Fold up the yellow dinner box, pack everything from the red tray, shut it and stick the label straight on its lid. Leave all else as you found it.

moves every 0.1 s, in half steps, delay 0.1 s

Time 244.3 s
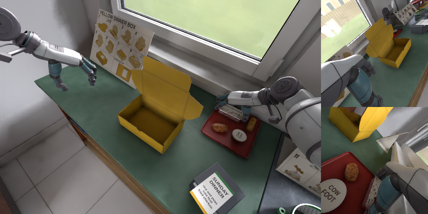C549 R589637366513597520418499557108t521494653i530623654m506622654e593569234 L424603365500600500410500456077t521491653i530394655m505394654e345577262

Rt500518502i500489502m500494500
R500494500t500516502
R501474501t500515501i500488502m500492500
R501446501
R500418500e517454494
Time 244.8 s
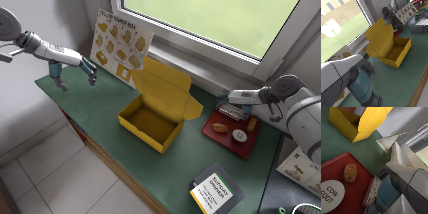C549 R589632367514597520418500557101t522498654i530620655m506620654e594566234 L424604365500600500410500456077t521491653i530394655m505394654e345577262

R493408487e531450483
R480414463e557454455
R469436438e574466432
R461466415t500514502m500500501e580476421
R454486405e574484415
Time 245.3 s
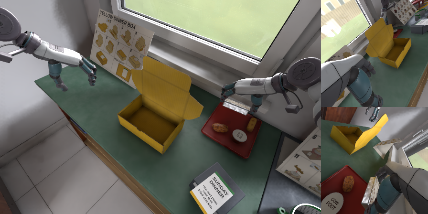C549 R585615357514597520418500557098t521499654i530620655m506615654e604557226 L424603365500600500410500456077t521491653i530394655m505394654e345577262

R449498401499500501500e565490415
R448494402e555488422
R448496399e548488427
R449496401e543488429
R449496401499500501500e538486431
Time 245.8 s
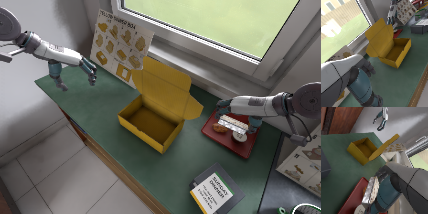C549 R571614332515597520418500558098t520500654i530621655m506616655e621553204 L424603365500600500410500456077t521491653i530394655m505394654e345577262

R449498401t502513501i499488501e533488436
R448496402e530490436
R449498401e526494441
R451496402499500501500e521496445
R447496406e517498452
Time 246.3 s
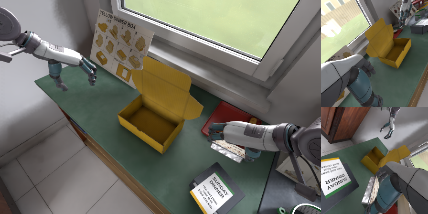C549 R558613306515597520418500558098t521500654i530620654m506616655e629550187 L424603365500600500410500456077t521491653i530394655m505394654e345577262

R438498415e511494466
R427500440499500501500
R414502490
R405506535
R405510560e457506602
